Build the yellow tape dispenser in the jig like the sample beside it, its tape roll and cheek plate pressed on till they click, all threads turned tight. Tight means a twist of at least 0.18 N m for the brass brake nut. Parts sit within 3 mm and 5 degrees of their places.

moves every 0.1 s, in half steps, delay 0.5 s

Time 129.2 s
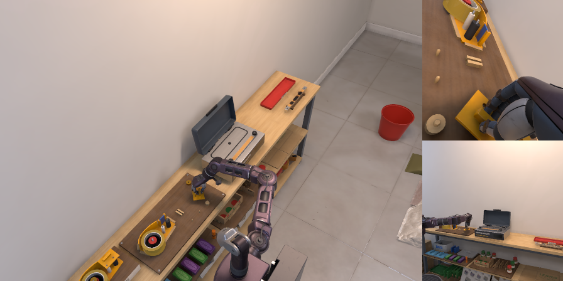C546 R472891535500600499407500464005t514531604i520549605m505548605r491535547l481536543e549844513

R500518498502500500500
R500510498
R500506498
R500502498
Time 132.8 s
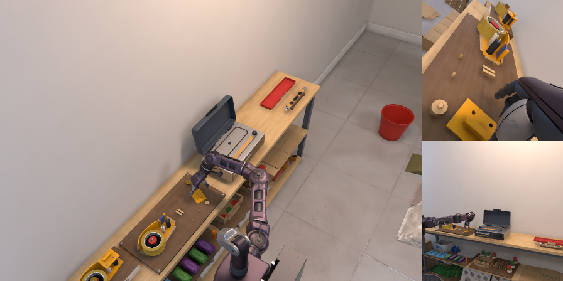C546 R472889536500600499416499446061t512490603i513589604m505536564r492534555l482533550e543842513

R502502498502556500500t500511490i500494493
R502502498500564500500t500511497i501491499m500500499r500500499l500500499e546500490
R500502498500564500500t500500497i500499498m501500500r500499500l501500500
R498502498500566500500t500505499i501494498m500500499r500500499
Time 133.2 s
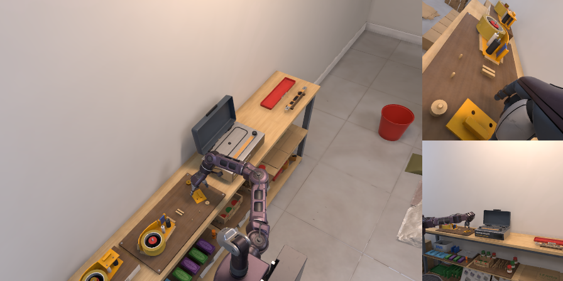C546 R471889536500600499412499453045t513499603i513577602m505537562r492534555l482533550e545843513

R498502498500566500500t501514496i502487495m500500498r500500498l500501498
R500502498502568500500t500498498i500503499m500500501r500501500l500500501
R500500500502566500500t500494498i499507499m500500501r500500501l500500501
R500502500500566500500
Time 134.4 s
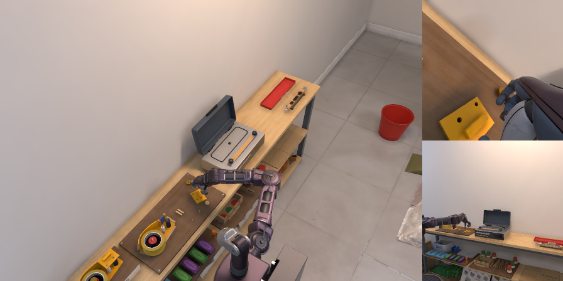C546 R472891536500600500431500572031t513509591i513569591m505537562r492534556l482533550e555841511

R501498496
hold
R500498498
hold
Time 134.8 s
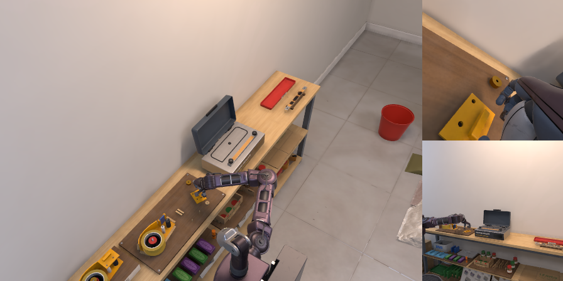C546 R472894536500600500446500584031t513509591i513569591m505537562r492534556l482533550e552841512

hold
R498498500
hold
hold
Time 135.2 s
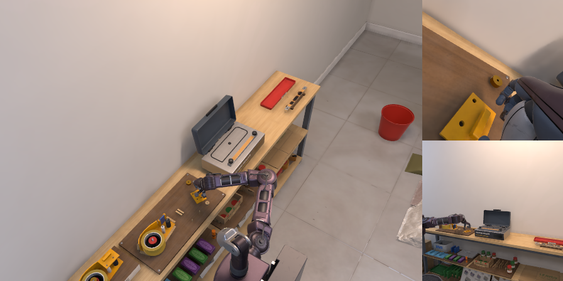C546 R472894536500600500445500584031t513509591i513569591m505537562r492534556l482533550e552841512

hold
R500506498500502500500
R501512496500504500500
R501520496500506500500
R502524496
R500524498500502500500
R500520498
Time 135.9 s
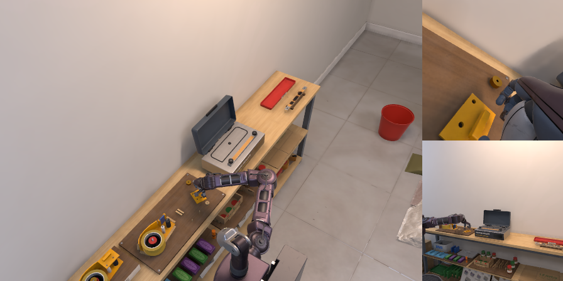C546 R472894537500600500445500584031t513509591i513569591m505537562r492534556l482533550e552841512

R500512498
R500508498
hold
hold
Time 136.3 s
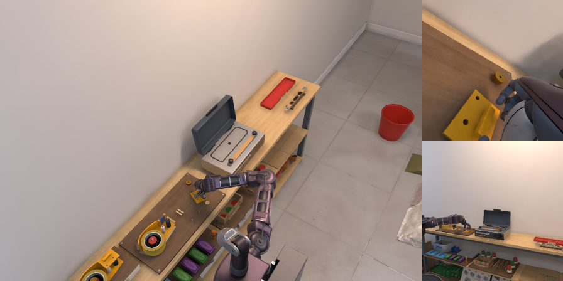C546 R472899536500600500448500585031t513509591i513569591m505537562r492534556l482533550e551842512

hold
Rt500505499i500495500
hold
Rt500505499i500495500
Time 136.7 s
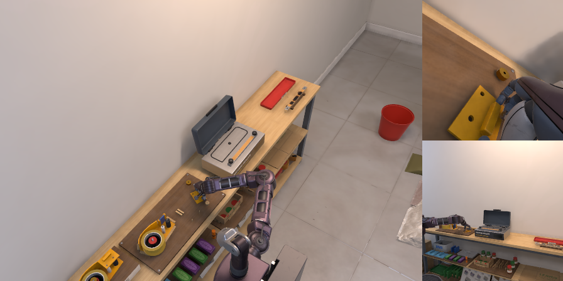C546 R472901536500600500448500586031t513509591i513569591m505537562r492534556l482533550e551843512

Rt500502500i500498500
Rt500508499i501492498m500500498r500500498l500500498
Rt501513497i502486495m500500497
R500496498t501515497i502485495r500500497l501500498
R500494498t502515497i503484495m500500497l501500498
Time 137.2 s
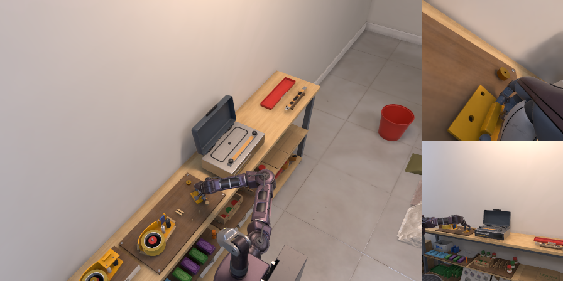C546 R472901536500600500448500586026t513513590i513566591m505537562r492534556l482533550e551843512

R498488498t502516496m500500497r500500498
R498482498r500500498l500500498
R498472498m500500497r500500498l500500498
R500460498
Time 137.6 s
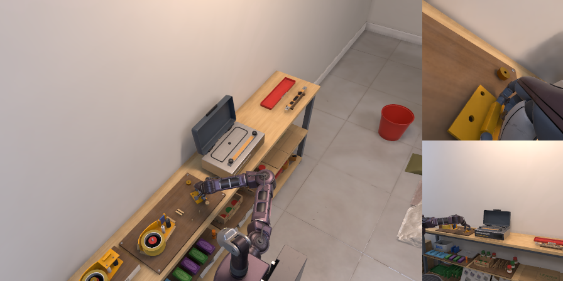C546 R472901536500600500448500586024t513514591i513565591m505537559r492534553l482533548e551843512

R500456498m500500498r500500498l500501498
R500460498m500500498r500500498
R498474498
R500488498
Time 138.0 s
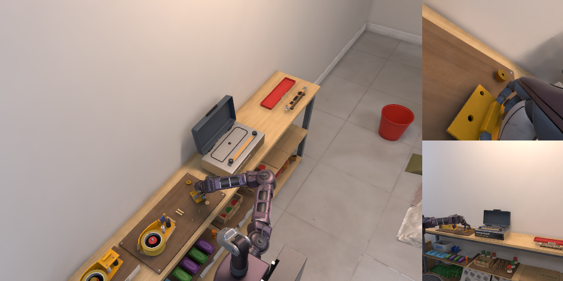C546 R472897536500600500448500586024t514514591i514565591m505537556r492534551l482533546e551842512

Rm500501499r500501499l500501499
hold
hold
R498476498
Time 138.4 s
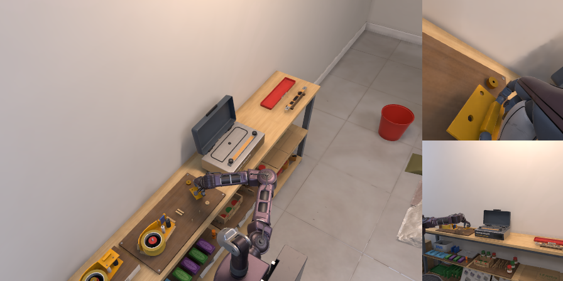C546 R472890536500600500448500586024t514514591i514565591m505537554r492533549l482534544e552841512

R495456495500498500500r500501499
R482452484500482500500
R470464468500462498500
R459480458500448498500
R454492454500442500500
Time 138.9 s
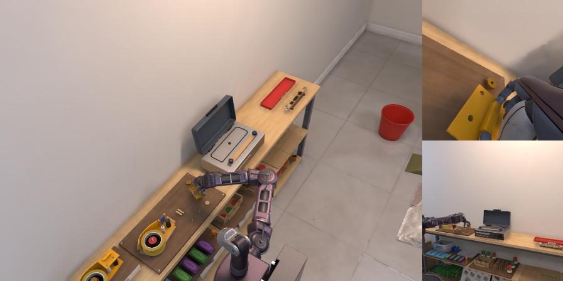C546 R472890536500600500448500586025t514514591i514565591m505538553r492534548l482535543e552840511

R452498451500438500500
R450498449500436500500e475490503
R450498449498438500500e467490504
R450498449498438500500e463488503
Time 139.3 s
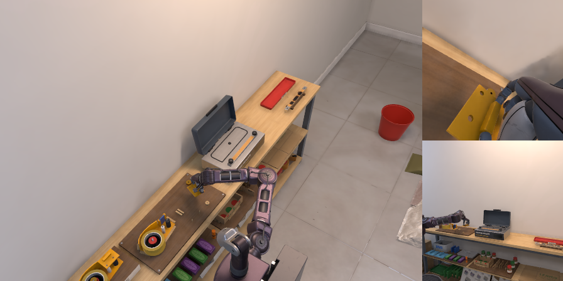C546 R467881531501600500430500572025t514514591i514565591m505538553r492535547l482535543e551838512

R452500449500438500500
R452498449500438500500
R452498449500438500500
R450498449500436500500
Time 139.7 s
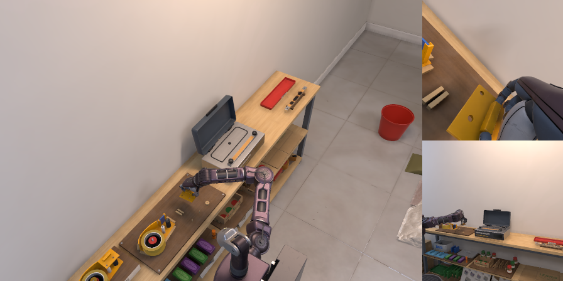C546 R457881521501600500406501535025t514514591i514565591m505538553r492535547l482535543e545836512

R450498449500436500500
R450498449500438500500
R452498449500438500500
R452498449498438500500e421510488
